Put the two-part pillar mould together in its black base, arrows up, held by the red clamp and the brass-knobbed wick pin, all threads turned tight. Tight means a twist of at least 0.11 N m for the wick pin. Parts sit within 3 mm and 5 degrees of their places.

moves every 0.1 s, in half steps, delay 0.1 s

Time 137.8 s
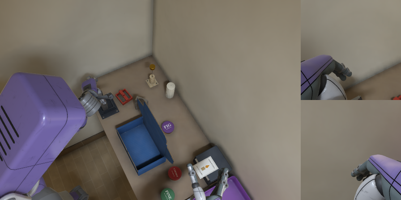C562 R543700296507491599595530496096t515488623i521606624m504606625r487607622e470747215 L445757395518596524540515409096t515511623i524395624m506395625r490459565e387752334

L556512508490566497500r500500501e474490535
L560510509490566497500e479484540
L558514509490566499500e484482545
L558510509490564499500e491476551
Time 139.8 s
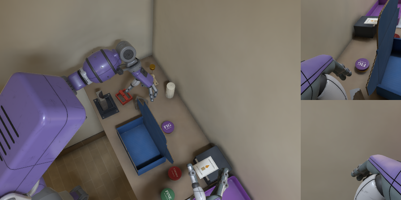C562 R543700296507491599595530496096t515488623i521606624m504606625r487607622e470747215 L490759392476595480405482527096t515512623i524395624m506394625r490459566e418717373

L503512497501516502500
hold
hold
hold
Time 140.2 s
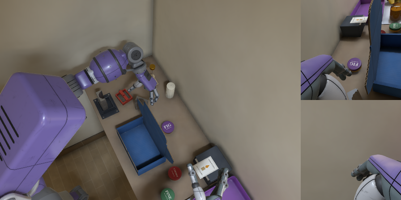C562 R543700296507491599595530496096t515488623i521606624m504606625r487607622e470747215 L491761392471595484411480541096t515512623i524395624m506394625r490459566e423713372

L501520502t500498501i500503501m500503500
L501540502t500492501i500508501m500508500
L500552500499500502500t500489501i500511501m500512500
L500548500t500488500i500511500m500512500
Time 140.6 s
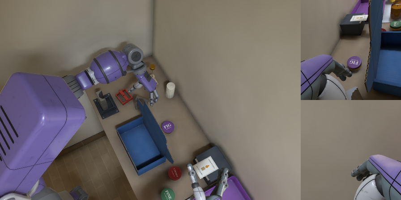C562 R543700296507491599595530496096t515488623i521606624m504606625r487607622e470747215 L491765392471595484411480540095t515508624i524399626m506398625r490459566e424714371

L500536500t500488500i500510500m500512500
L499522502t500488500i500510500m500512500
Lt500486500i500510500m500512500
L502502501t500488500i500510500m500512500
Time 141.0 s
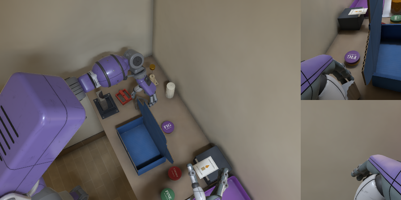C562 R543700296507491599595530496096t515488623i521606624m504606625r487607622e470747215 L491773392471594484411479540064t515493624i524413626m506414625r490459566e426714370

Lt500499500i500511500m500498500
Lt500493499i499502499m500503499
Lt501476496i499507498m500510497r500500497
Lt503461490i498514497m499518495
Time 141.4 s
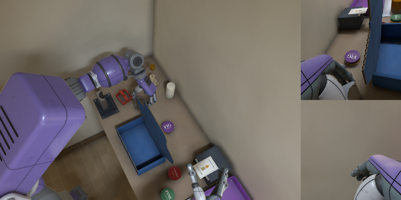C562 R543700296507491599595530496096t515488623i521606624m504606625r487607622e470747215 L491773392471594484411479540055t515490624i524420626m506418625r490459566e427714370

Lt504460489i498518497m499519495r500500497
Lt503460488i498521496m499522494r500500497
L500498500
L500482500t503460488r500500497
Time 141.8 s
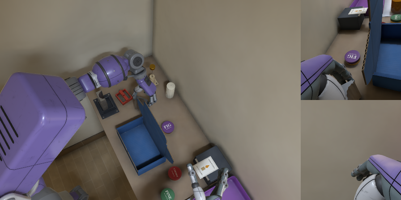C562 R542700296507491599595530496096t515488623i521606624m504606625r487607622e470747215 L491773392471594484411479540052t515486624i523419625m506419625r490459562e427714370

L497462503r500499497
L487442517501506498500
L471434532500512500500r500499497
L452432549501518498500
